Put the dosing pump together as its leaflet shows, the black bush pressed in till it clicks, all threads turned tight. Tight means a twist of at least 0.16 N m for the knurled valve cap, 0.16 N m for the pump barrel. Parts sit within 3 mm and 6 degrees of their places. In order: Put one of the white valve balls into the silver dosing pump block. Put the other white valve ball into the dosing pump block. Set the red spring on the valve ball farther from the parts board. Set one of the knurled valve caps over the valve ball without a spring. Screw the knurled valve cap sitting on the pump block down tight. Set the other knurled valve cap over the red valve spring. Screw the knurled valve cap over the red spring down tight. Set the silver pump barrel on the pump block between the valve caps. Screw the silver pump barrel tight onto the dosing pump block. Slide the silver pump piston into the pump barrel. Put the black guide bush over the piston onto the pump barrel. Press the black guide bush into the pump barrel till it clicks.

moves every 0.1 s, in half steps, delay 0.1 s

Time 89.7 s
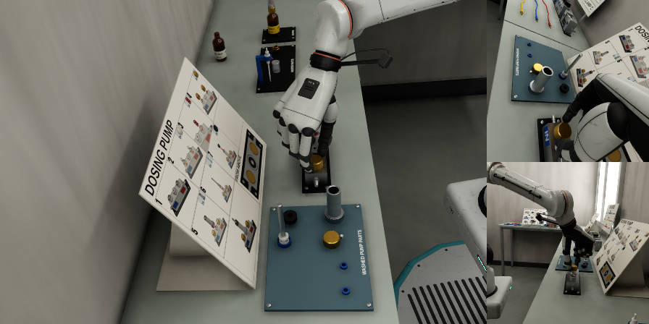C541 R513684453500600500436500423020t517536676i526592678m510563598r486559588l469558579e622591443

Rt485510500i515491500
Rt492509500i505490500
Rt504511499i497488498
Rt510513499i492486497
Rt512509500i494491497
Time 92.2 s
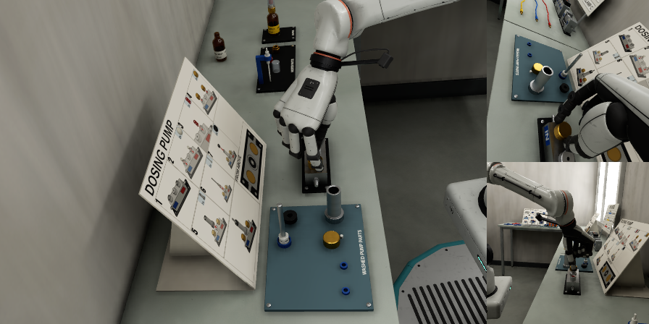C541 R514684453500600500436500423002t503547677i540579678m510563598r486559588l469558579e622591443

Rt511509499i494492497
Rt512509498i493493496
Rt514509498i492493496
Rt516509497i492492496
Rt518509497i492491496
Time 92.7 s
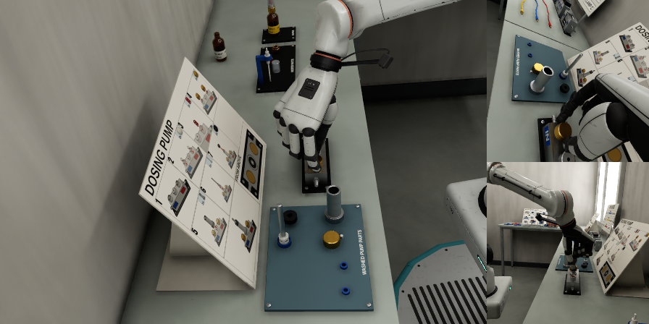C541 R514684453500600500436500423007t506545676i533584678m510563598r486559588l469558579e622591443

Rt518510497i492490496
Rt516513497i493489496
hold
Rt509509498i499491497
Rt508501500i499499499
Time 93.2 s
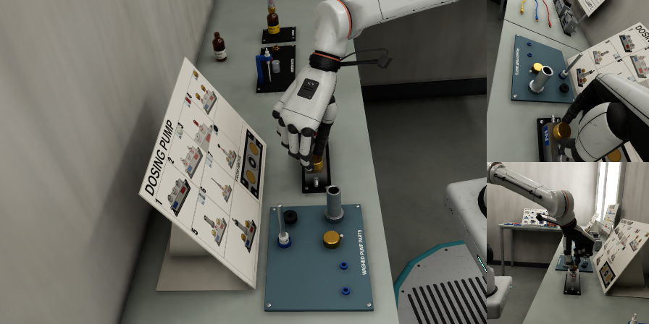C541 R513684453500600500436500423013t513541676i523588678m510563598r486559588l469558579e622591443

Rt508495500i499505500
hold
Rt502497500
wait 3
Rt500501500i500501500m500500502r500499502l500499502
Rt500502501i500502500m499500503r499500503l501498504
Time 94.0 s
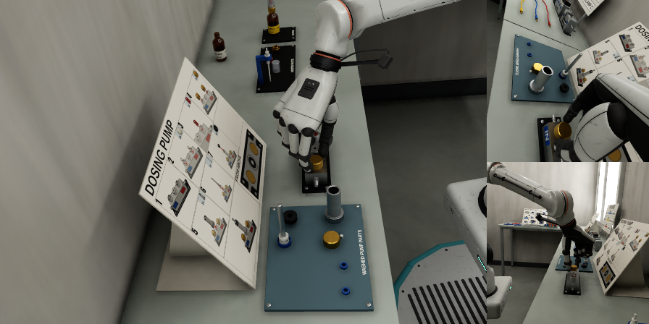C541 R513684453500600500436500423021t521536676i522593678m510563598r486559588l469558579e622591443

Rm499500503r499500503l501498504
Rt500504500i500494499m499498505r500499504l501499503
Rt500506500i500494500
Rt500506500i500494500m500499503
Rt500504499i500497499
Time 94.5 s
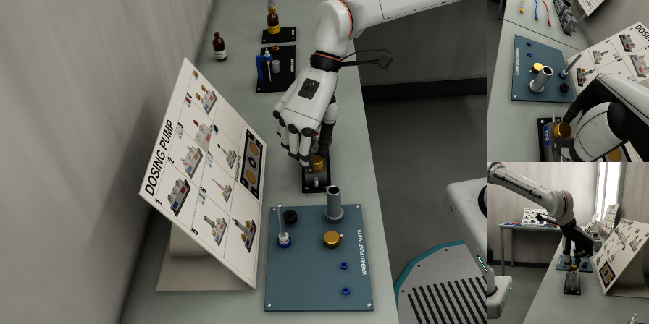C541 R513684453500600500436500423015t521539677i522591679m509561605r486557594l470556584e622591443

Rt501514496i502487496m500500497r500500497l500500498
Rt502524493i503477492m500499495r500500496l501500496
R502498500500504500500t503528491i504474490m500500495r500500496
R500498500500516500500t502529491i504473490m500500495r500500496l501501496
R500498500500524500500t503528491m500500495r500500496l501501496
R500498500500528502500m500500496r500500496
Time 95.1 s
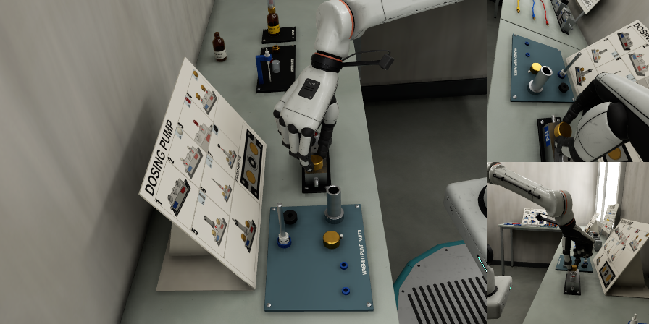C541 R513684453500600500432500427012t520541677i522588678m509562600r486557589l470556580e624591442

R500498502500526502500i504474491m500500496r499501496l500501497
R500498502500524502500t506529491m500500496r499501496l500501497
R500498502500520500500
R500498502500520500500t509529491m500501496r500501497l500501497
R498498502500518502500
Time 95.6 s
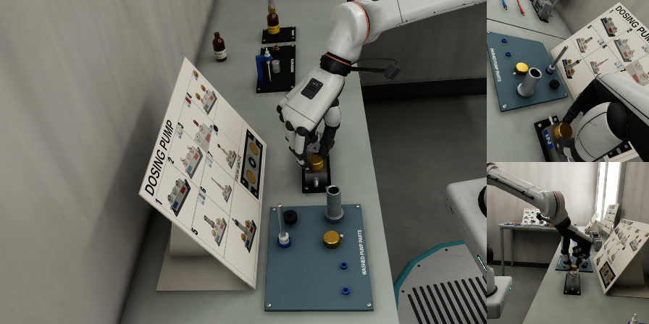C541 R514684453500600500417500444012t516541676i522588678m509562593r486558583l470558575e630591439

R502498500500512502500
R502498498500508500500t509529491i504475491m500501498r500502498l500501499
R502498498500506500500
R502498500500506500500
R502498500500506500500
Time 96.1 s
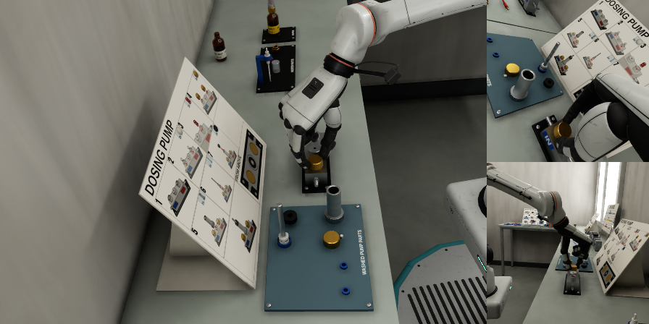C541 R513684453499600500412499453013t518541676i522588678m509564589r486560580l469560572e633592438

R502498500502508500500
R502498500502514500500t510529491r499501499
R502498500500518500500
R500498502500520500500
R500500502500518500500
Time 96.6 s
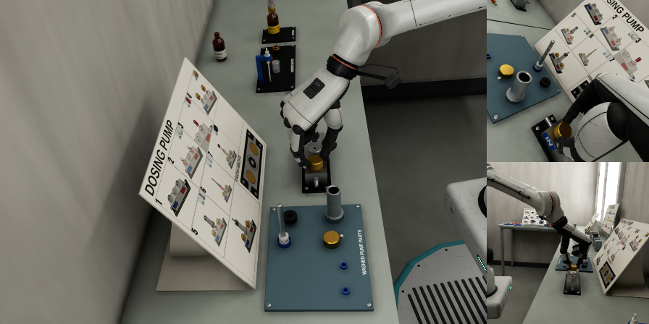C541 R513684453500600500407500463013t517542676i522588678m509564589r486561579l469560572e637592437

R502500500500494500500
Rt512529491
hold
R502498500
hold
R502498500500504500500t511532489i505472489
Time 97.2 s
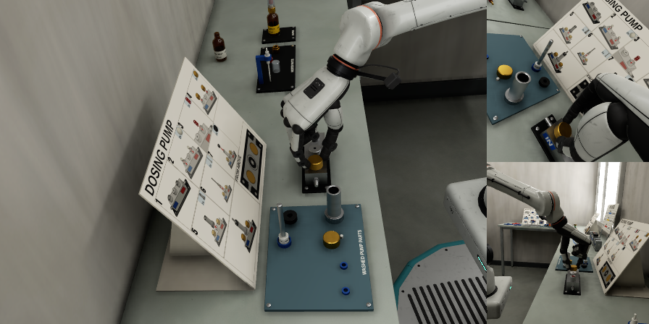C541 R513684453500600500407500462013t519542676i522588678m509564589r485561579l469560572e636592437

R502498500500508500500t511533489i505471489
R502498500500510500500
R502498500500512500500
R500500500500512500500
hold
